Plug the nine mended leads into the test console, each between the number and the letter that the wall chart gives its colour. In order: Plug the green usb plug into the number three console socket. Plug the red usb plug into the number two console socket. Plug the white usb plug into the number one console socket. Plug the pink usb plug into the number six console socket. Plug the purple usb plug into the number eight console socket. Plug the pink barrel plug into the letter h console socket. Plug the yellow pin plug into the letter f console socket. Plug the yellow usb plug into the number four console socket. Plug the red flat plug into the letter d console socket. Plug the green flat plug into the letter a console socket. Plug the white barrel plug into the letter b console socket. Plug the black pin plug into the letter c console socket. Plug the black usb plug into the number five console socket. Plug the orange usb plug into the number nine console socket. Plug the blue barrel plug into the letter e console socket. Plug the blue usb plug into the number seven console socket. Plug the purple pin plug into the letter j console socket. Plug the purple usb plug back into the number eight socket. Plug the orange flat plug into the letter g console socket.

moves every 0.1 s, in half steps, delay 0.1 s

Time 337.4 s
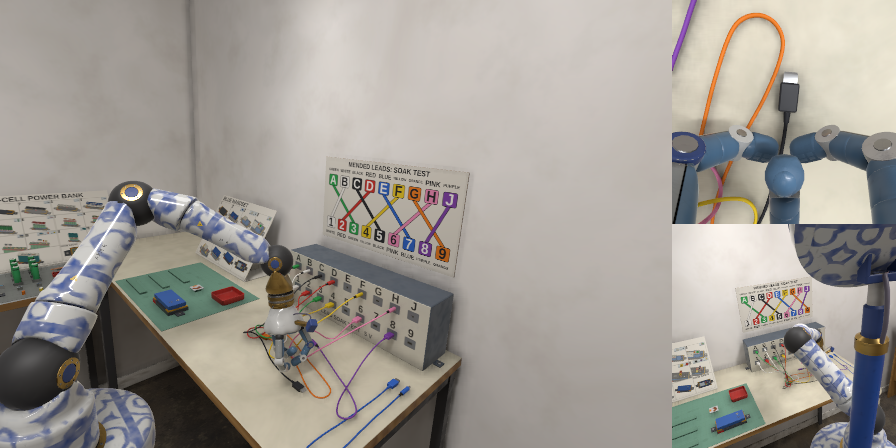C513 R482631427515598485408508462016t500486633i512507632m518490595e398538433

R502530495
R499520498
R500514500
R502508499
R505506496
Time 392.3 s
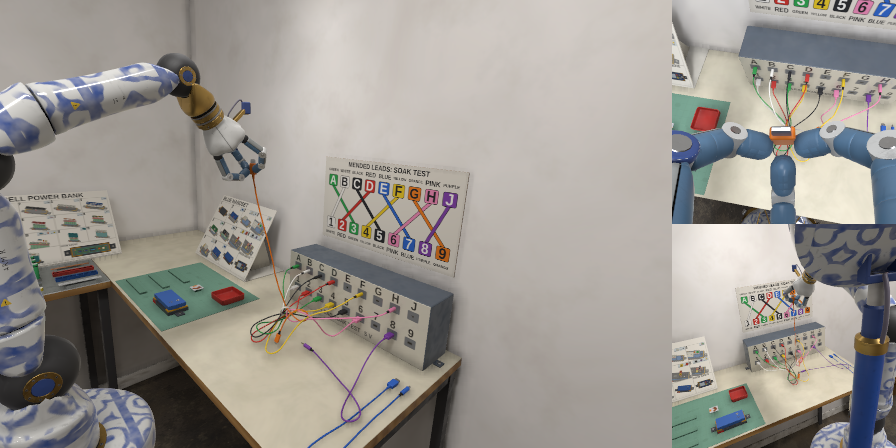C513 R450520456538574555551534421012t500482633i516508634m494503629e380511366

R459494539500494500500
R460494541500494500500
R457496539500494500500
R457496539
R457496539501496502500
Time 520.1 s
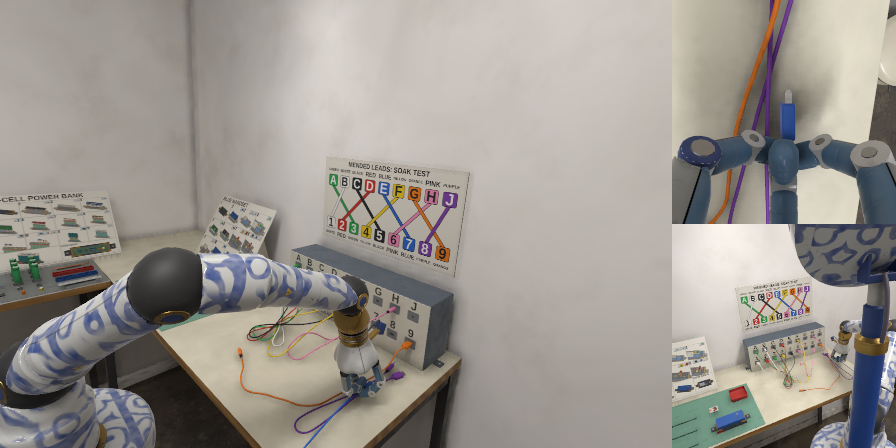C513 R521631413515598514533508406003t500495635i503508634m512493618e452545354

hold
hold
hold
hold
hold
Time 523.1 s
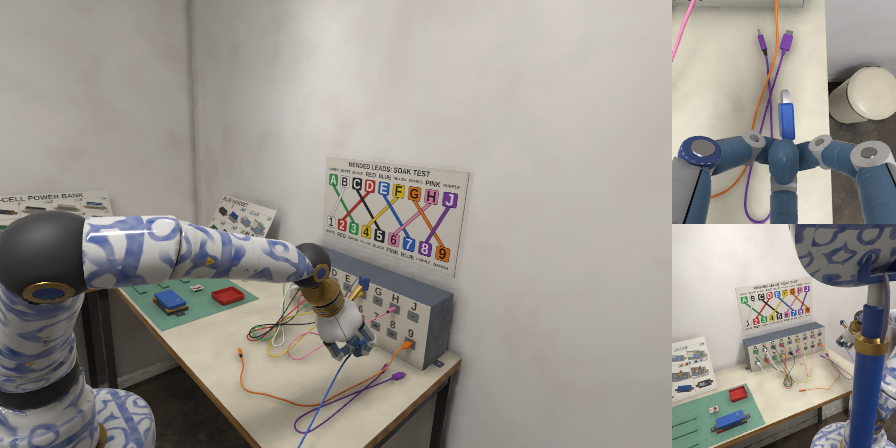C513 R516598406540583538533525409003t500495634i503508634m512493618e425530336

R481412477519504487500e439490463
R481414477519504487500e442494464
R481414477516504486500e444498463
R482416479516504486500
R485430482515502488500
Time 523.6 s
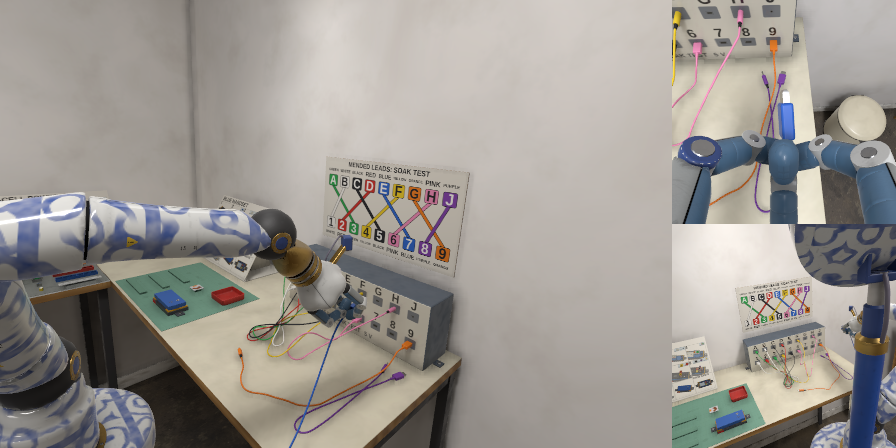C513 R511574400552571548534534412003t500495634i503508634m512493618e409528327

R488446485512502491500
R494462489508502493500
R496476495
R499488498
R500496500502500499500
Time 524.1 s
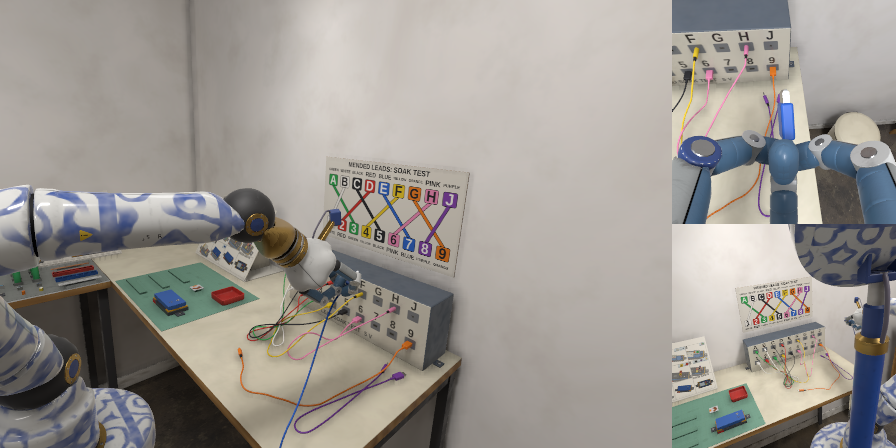C513 R509565398557565551534538414003t500495634i503508634m512493618e404528324

R500500500
hold
hold
hold
hold
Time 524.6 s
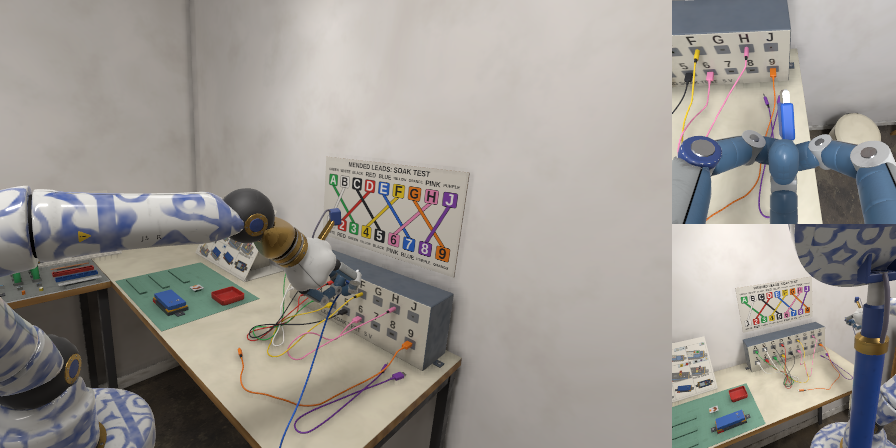C513 R509565398557564552535538414003t500495634i503508634m512493618e404529323

hold
hold
hold
hold
hold
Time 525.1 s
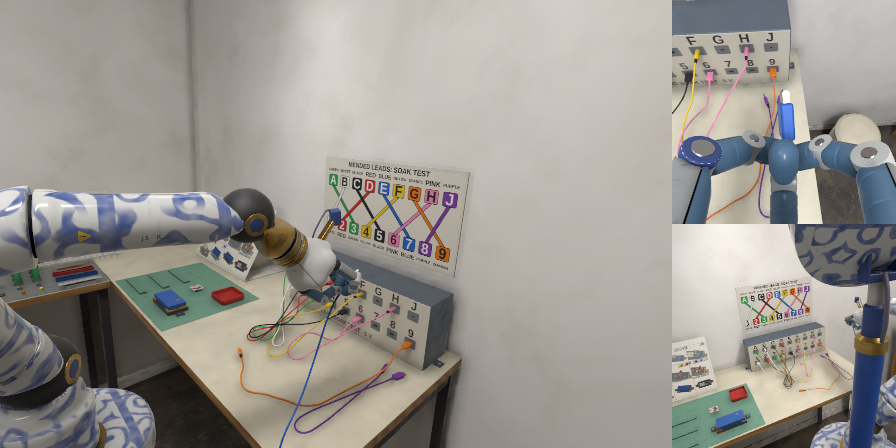C513 R509565398557564552535538414003t500495634i503508634m512493618e404529323

hold
hold
hold
hold
hold
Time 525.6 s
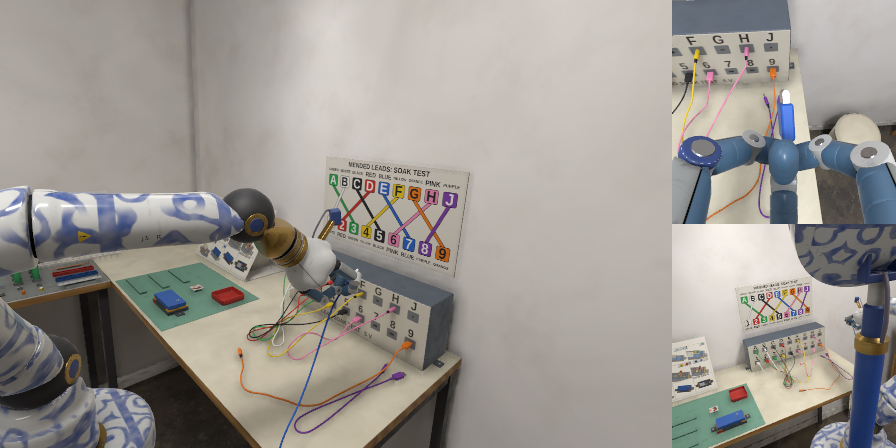C513 R509565398557564552535538414003t500495634i503508634m512493618e404529323

hold
hold
hold
hold
hold
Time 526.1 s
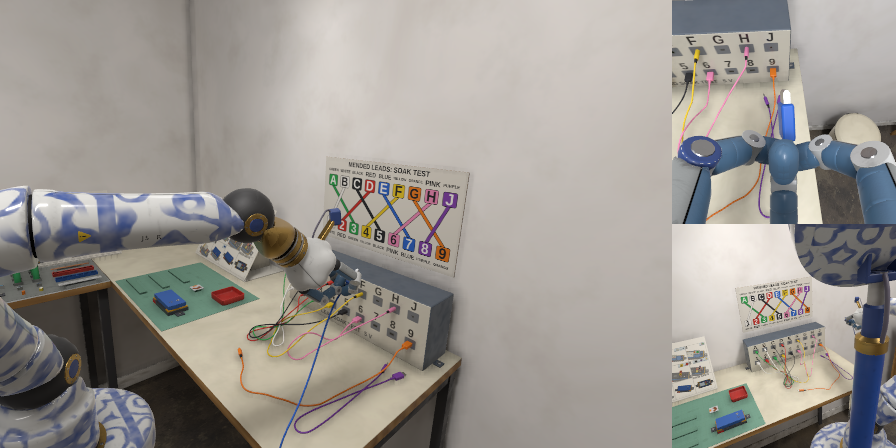C513 R509565398557564552535538414003t500495635i503509634m512493618e404529323

hold
hold
hold
hold
hold
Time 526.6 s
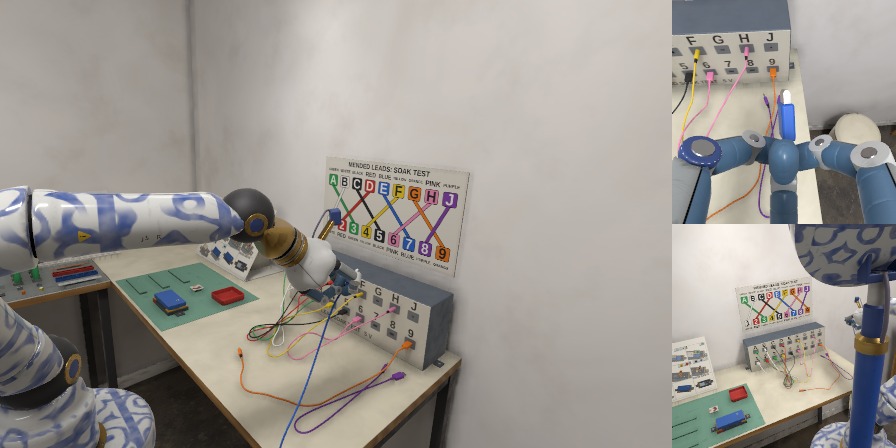C513 R509565398557564552535538414003t500495635i503509634m512493618e404529323

hold
hold
R496486495501502497500
R489470489505502496500
R483456483506504493500
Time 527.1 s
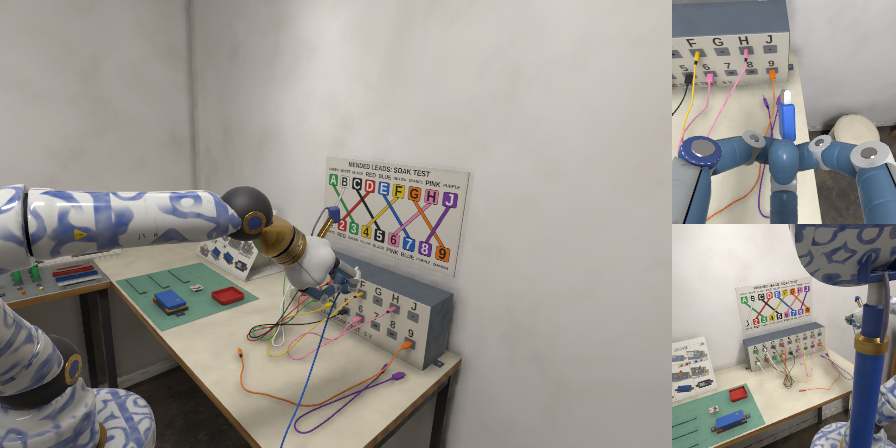C513 R508562397558563552534539415003t500495635i503508634m512493618e402529323

R481446477507506491500e464506484
R478436476508506488500
R477432472510506488500
R475430473510506488500
R475430473510506488500
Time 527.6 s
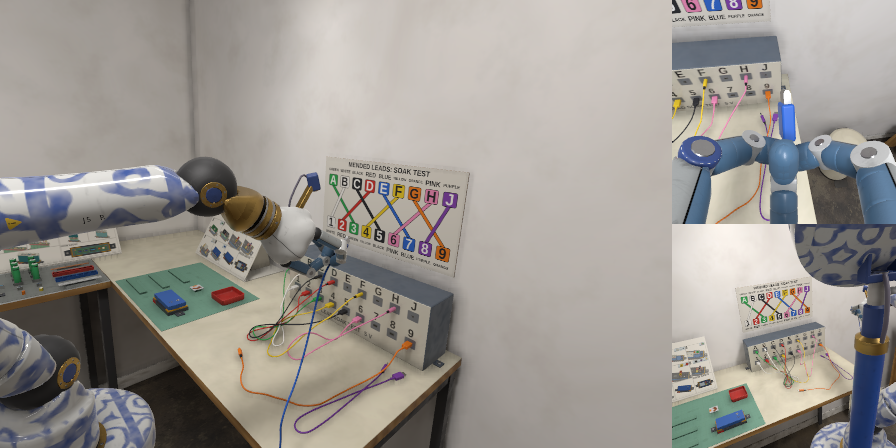C513 R502545390567552553534542416003t500495635i503508634m512493618e391530319

R477430472510508488500e465510487
R477430472510508488500
R478430474508506488500
R476430477508506488500
R479428478508506488500e479506495
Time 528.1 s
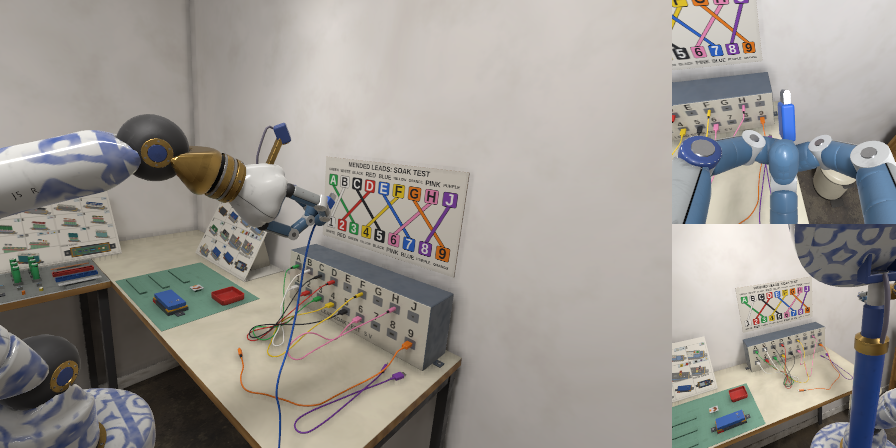C513 R496525383576539552533546417003t500495635i503508633m512493618e381532317

R482426479508506488500e489508493
R487426483507508489500e497502497
R489424489507508489500e500494506
R492422495505506492500e507490512
R496422495505506492500e511484519
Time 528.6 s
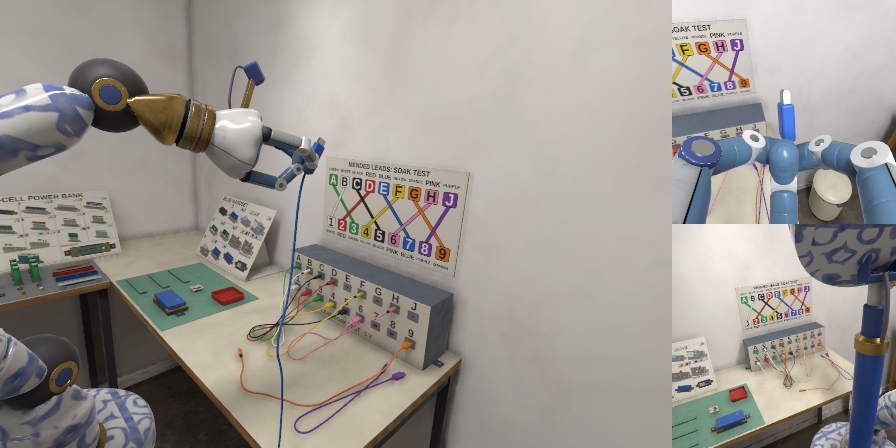C513 R493505379582529549532548418003t500495634i503508633m512493618e381531317

R498420501504508492500e510476528
R500420504504508494500
R503422514504508494500
R506426521504510492500
R512436538502514493500
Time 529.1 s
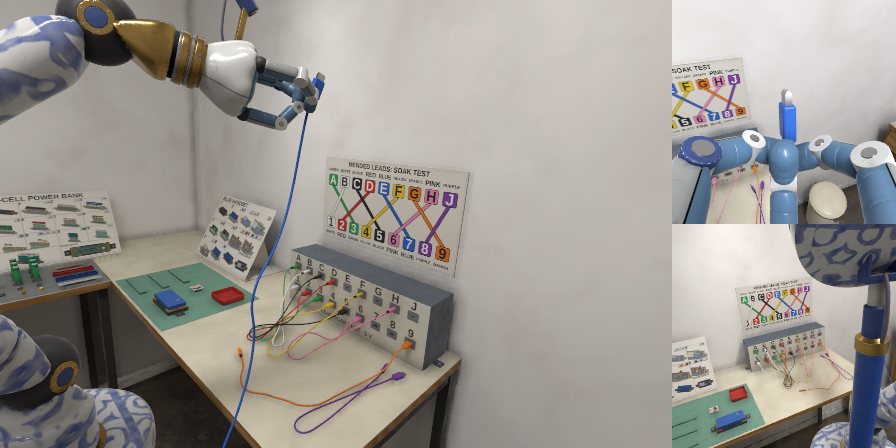C513 R493484381587523544529549418003t500495634i503508633m512493618e384524328

R516448554500516496500
R521464567501516497500e512464577
R523478574502516499500e513468576
R526486576500514500500
R527492578500514500500
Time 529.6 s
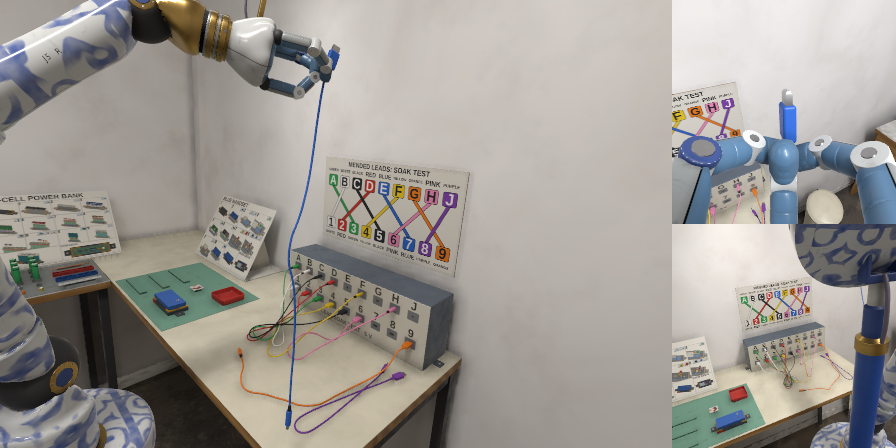C513 R499474398593522531517549414003t500495635i503508633m512493618e387514349

R529496577500512500500
R528500575498510501500
R524500566499510503500
R521500556501508502500
R517500547500506500500
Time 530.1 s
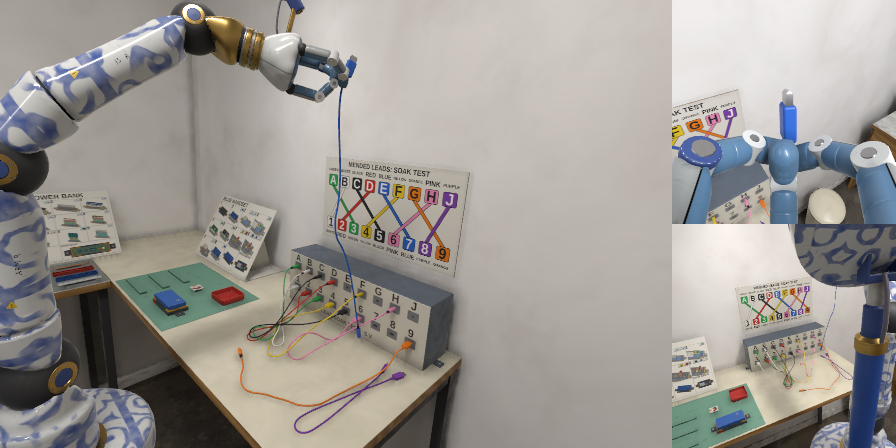C513 R506474416595524522508549413003t500495635i503508633m512493618e392511371

R513500536500504500500
R510500526500504500500
R506500517
R503500509
R501498502
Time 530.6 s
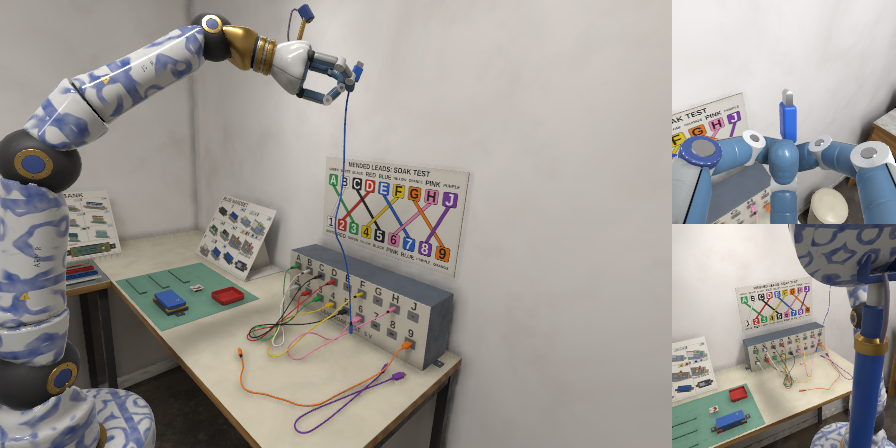C513 R508475423595524519505549413003t500495635i503508633m512493618e395511379

hold
hold
hold
hold
hold
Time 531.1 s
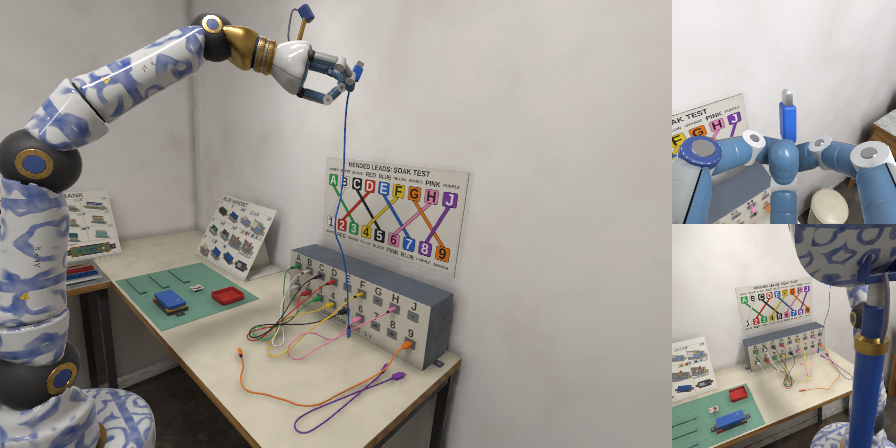C513 R508474422595524519505549413003t500495635i503508633m512493618e395511379

hold
hold
hold
hold
hold
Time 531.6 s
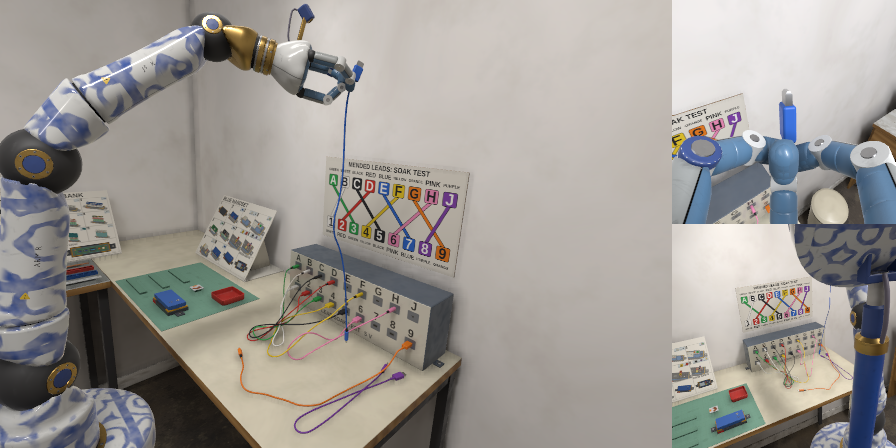C513 R508474422595524519505549413003t500495635i503508633m512493618e395511379

hold
hold
hold
hold
hold
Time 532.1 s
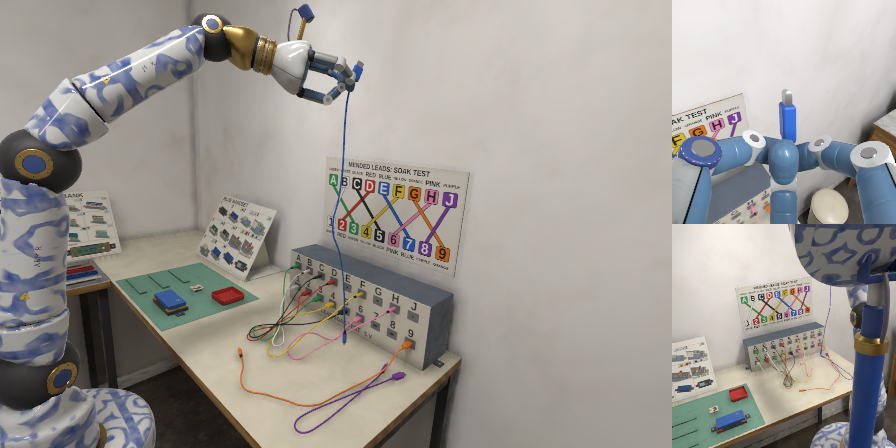C513 R508474422595524519505548413003t500495635i503508633m512493618e395511379

hold
hold
hold
hold
hold
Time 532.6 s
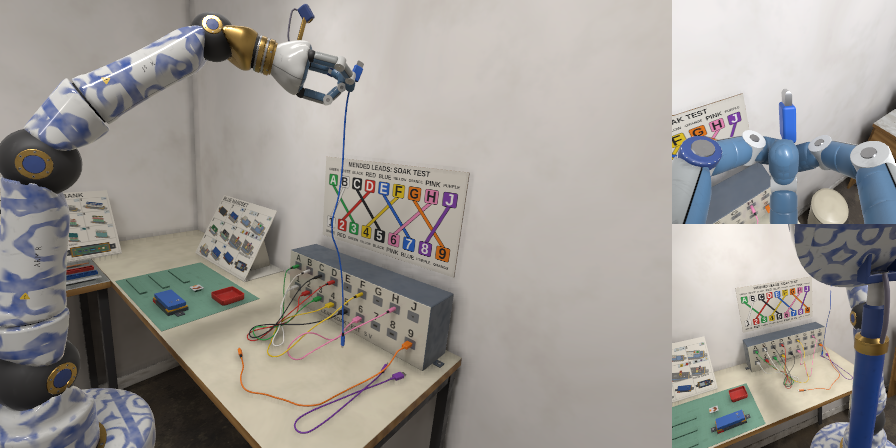C513 R508474422595524519505548413003t500495635i503508633m512493618e395511379

hold
hold
hold
hold
hold
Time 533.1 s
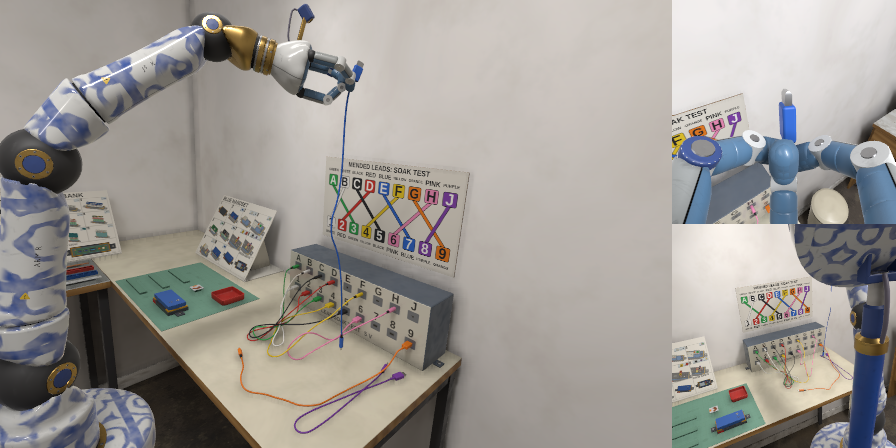C513 R508474422595524519505548413003t500495635i503508633m512493618e395511379

hold
hold
hold
hold
hold
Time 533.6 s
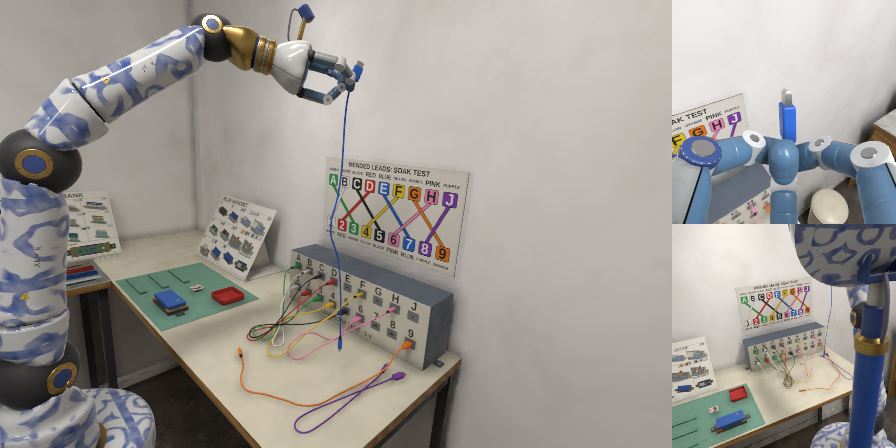C513 R508474422595524519505548413003t500495635i503508633m512493618e395511379

hold
hold
hold
hold
hold
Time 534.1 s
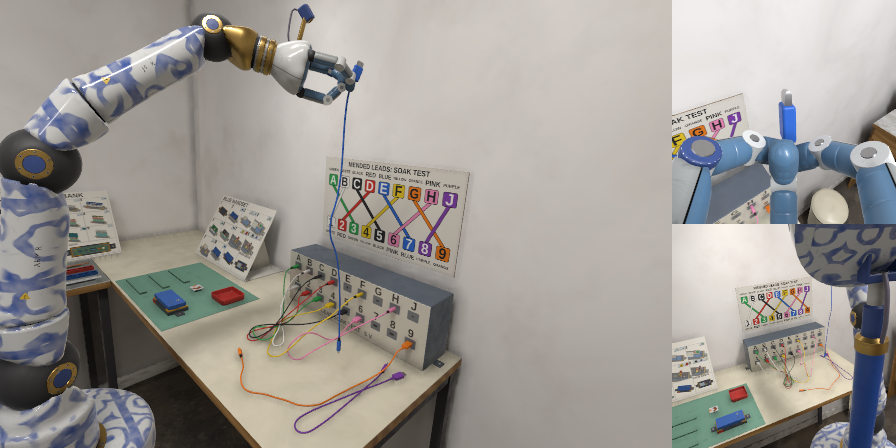C513 R508474422595524519505548413003t500495635i503508633m512493618e395511379

hold
hold
hold
hold
hold
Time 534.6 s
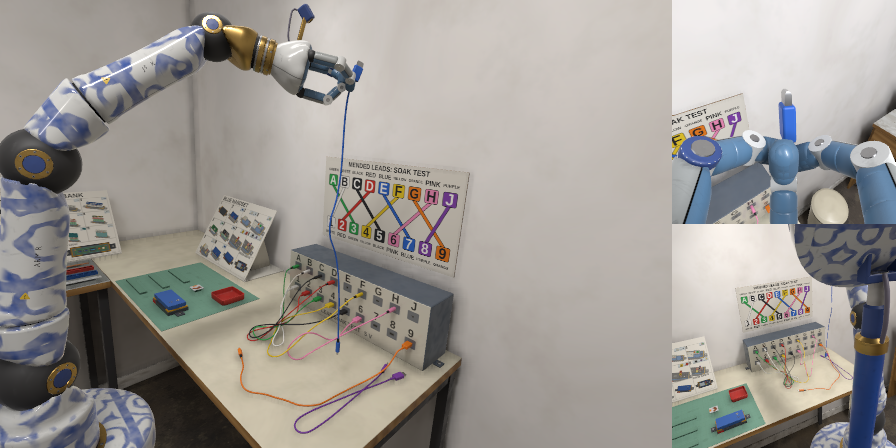C513 R508474422595524519505548413003t500495635i503508633m512493618e395511379

hold
hold
hold
hold
hold
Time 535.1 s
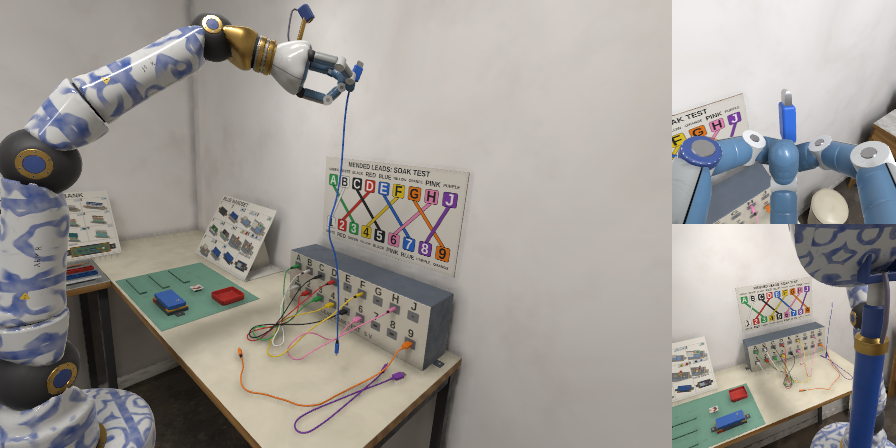C513 R508474422595524519505548413003t500495635i503508633m512493618e395511379

hold
hold
hold
hold
hold
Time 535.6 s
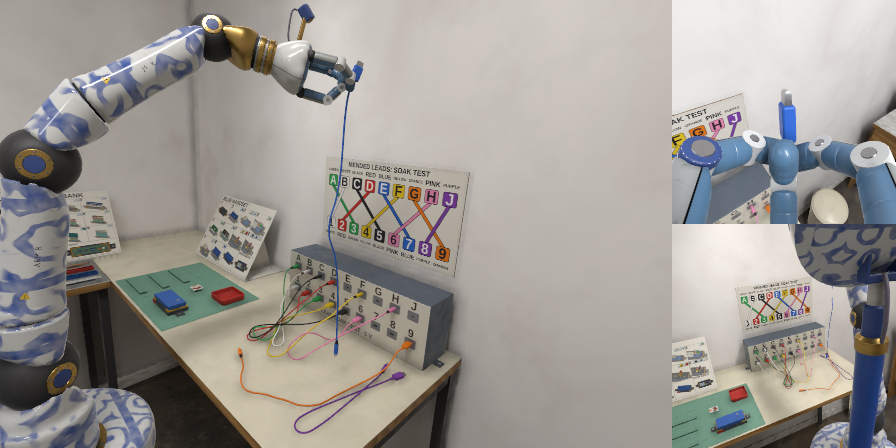C513 R508474422595524519505548413003t500495634i503508633m512493618e395511379

hold
hold
hold
hold
hold
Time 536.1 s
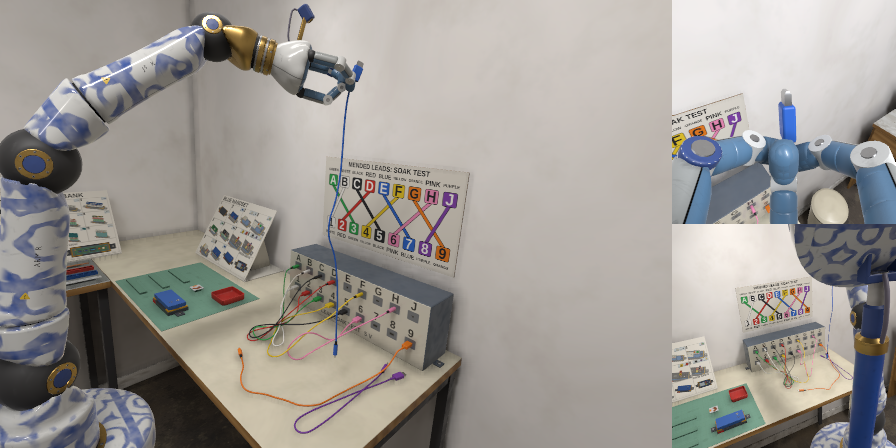C513 R508474422595524519505548413003t500495634i503508633m512493618e395511379

hold
hold
hold
hold
hold
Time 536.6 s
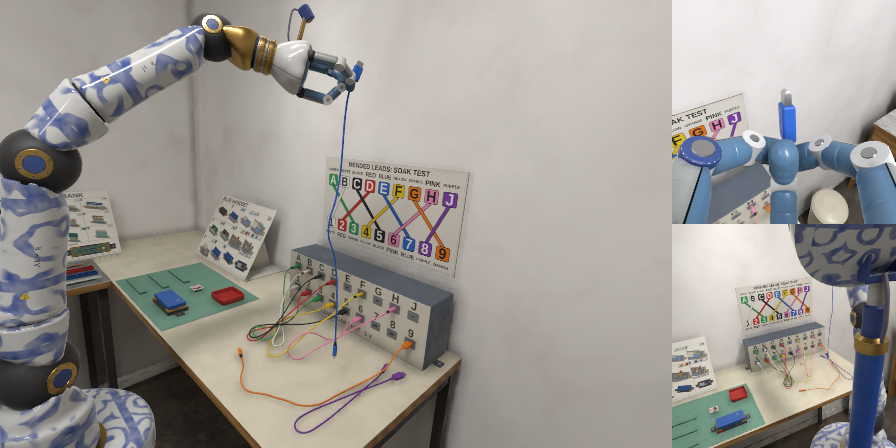C513 R508474422595524519505548413003t500495634i503508633m512493618e395511379

hold
hold
hold
hold
hold
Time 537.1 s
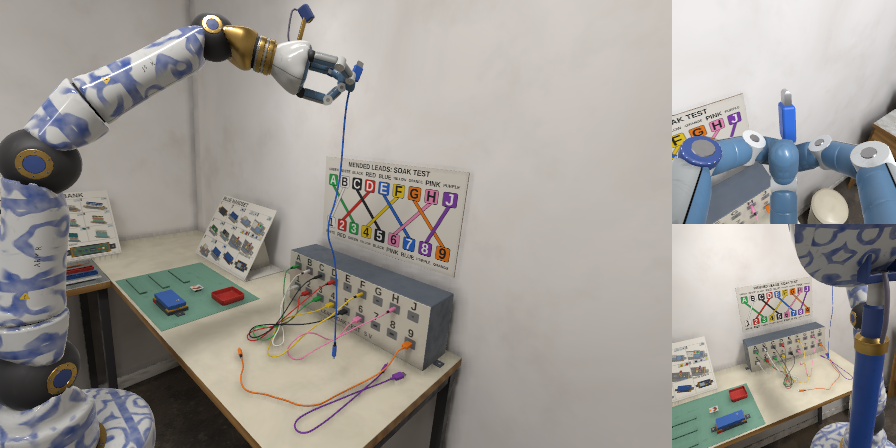C513 R508474422595524519505548413003t500495634i503508633m512493618e395511379

hold
hold
hold
hold
hold
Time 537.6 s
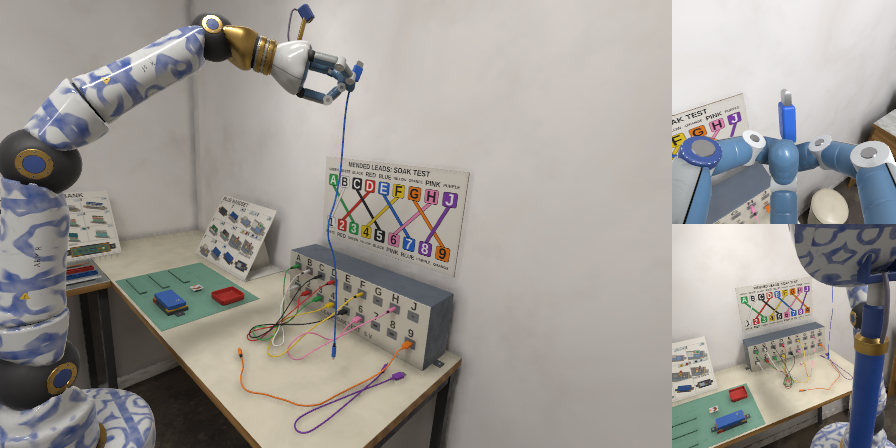C513 R508474422595524519505548413003t500495634i503508633m512493618e395511379

hold
hold
hold
R499502498
R497508493500502500500
R493514488
